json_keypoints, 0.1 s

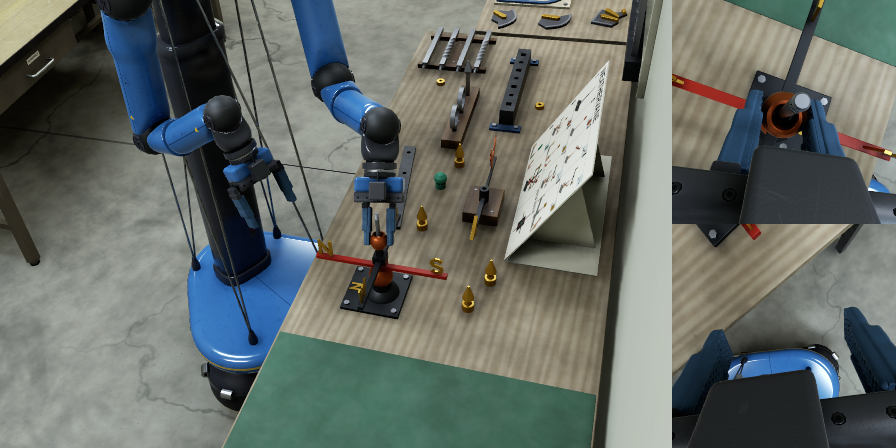R 404 -172 165, 42 6 -91, 3 -100 -5, 94. L 628 -74 155, 41 -47 -79, -76 -65 -1, 35. Base. Camera 1495 -819 1214, -60 45 -66, 66 75 -9
{"right": {"points": [353.8, -179.2, 273.3, 402.6, -115.3, 167.6, 405.8, -229.1, 161.7]}, "left": {"points": [579.1, -18.6, 249.1, 607.2, -92.3, 154.6, 648.8, -56.5, 155.0]}, "base": [0.0, 0.0, 0.000]}

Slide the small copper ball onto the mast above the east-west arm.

{"right": {"points": [353.9, -179.5, 273.1, 402.7, -115.5, 167.4, 406.0, -229.3, 161.5]}, "left": {"points": [575.1, -13.8, 236.2, 609.3, -91.1, 147.6, 646.7, -58.9, 147.7]}, "base": [-0.1, 0.0, 0.000]}
